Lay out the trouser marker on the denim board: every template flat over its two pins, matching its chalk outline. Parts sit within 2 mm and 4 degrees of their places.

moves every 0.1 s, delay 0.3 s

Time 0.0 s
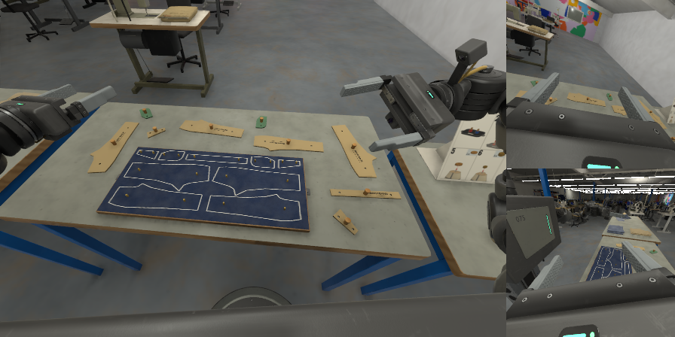C551 R544550319403507478477475594110e635589290 L414553346531510595595488471110e346575250

hold
R500498500 L500498500
R500493500e500493500 L500492500e500493500
R500485500e500485500 L500485500e500485500
R500477499e500477500 L500477500e500477500
R500471499e500474502 L500472499e499471502
R500473499e500475502 L500473499e499472501
R500476500e500477501 L500475500e499475501
R500479500e500478500 L500478500e500478500
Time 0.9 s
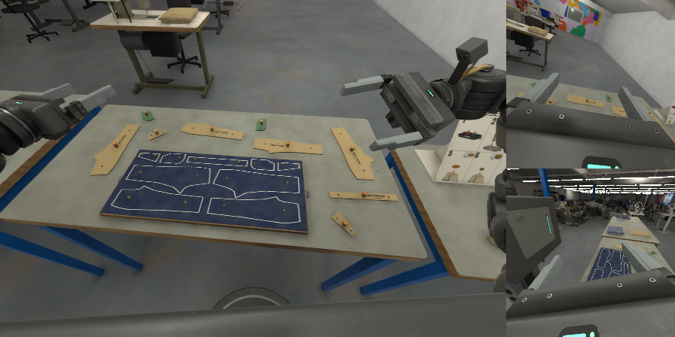C551 R544550319403507478477475594110e634587291 L414553346531510595595488471110e346573250

R500478500e500478500 L500478500e500478500
R500477500e500478500 L500478500e500478500
R500478500e500479500 L500478500e500479500
R500478500e500478500 L500478500e500479500
R500479500e500479499 L500479500e501479500
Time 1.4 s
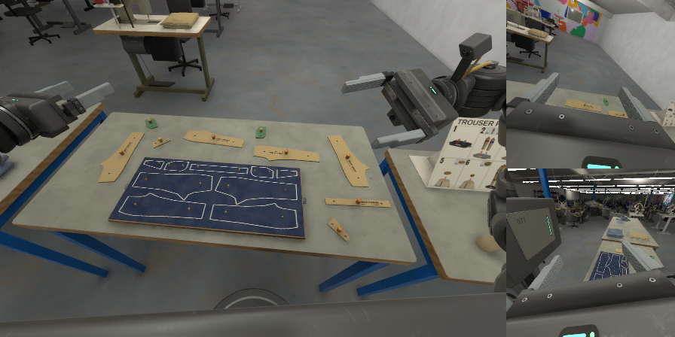C551 R544548319403507478477475594110e634587291 L414551346531510595595488471110e345572251

R500479500e500479499 L501479500e500479500
R500481500e500479498 L500480500e501481499
R500487500e500483497 L500486500e502487497
Le501495498
hold
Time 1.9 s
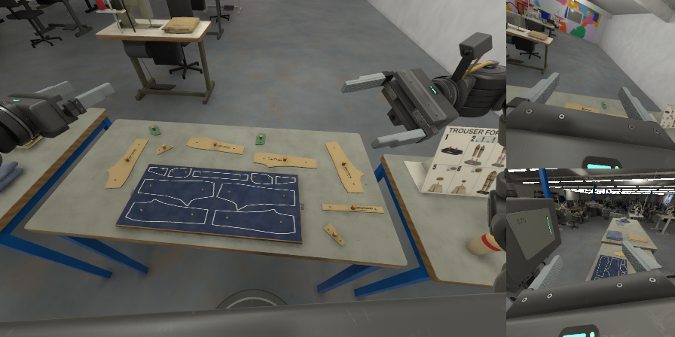C551 R544548319403507478477475594110e634587291 L414552346531510595595488471110e345573251

R500500500 L500500500
hold
hold
hold
B506500496
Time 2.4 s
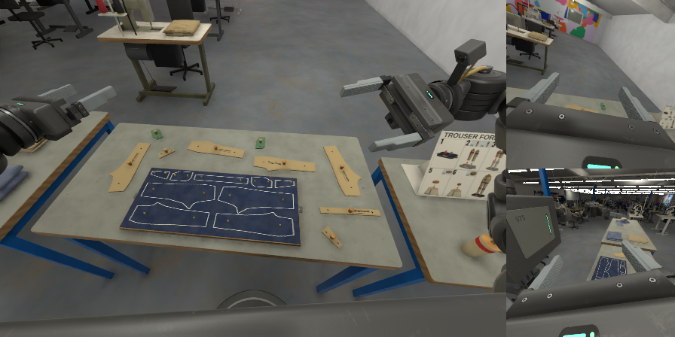C551 R544550319403507478477475594110e634589290 L414553346531510595595488471110e346575250

B520500486
B536499474
L502503508 B547499466
R502503509 B548499466
B543499470
